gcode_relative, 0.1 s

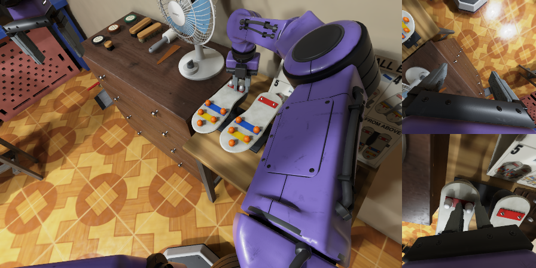R 629 -365 167, 0 0 -100, -37 -93 0, 28. L 588 100 417, 0 0 -100, 0 100 0, 94. Base. Camera 111 -238 681, 56 5 -83, -10 -99 -13

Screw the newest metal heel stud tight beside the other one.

G4 P0
